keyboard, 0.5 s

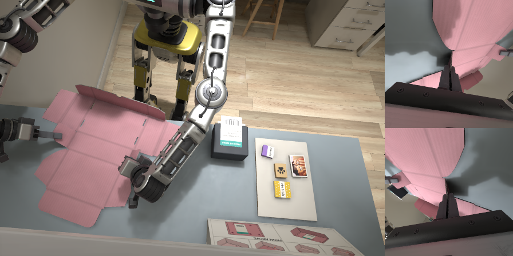R -432 724 271, 64 75 17, -76 59 25, 2. L -164 725 184, -41 75 51, -77 -59 24, 2. Base. Camera 1586, 5 92 39, 100 -5 0

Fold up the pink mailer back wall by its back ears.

R> d3 r10 w3 k9 e1 j9 x2 L> a5 r10 w5 k13 q1 l2 x2
